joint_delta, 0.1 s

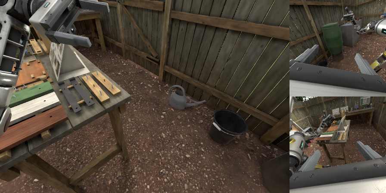R joints 16 63 44 111 -43 92 -26, 305 -318 401, 34 91 -23, 94 -35 2, 110. L joints 50 47 -8 94 -48 87 -67, 427 204 366, 0 -99 -12, -91 4 -41, 110. Torso joints 316. Base. Head 12 42. Camera 122 17 436, 73 16 -67, 21 -98 0

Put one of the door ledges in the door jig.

R501502493498499496497500 L501500499494499503498500 B507500512
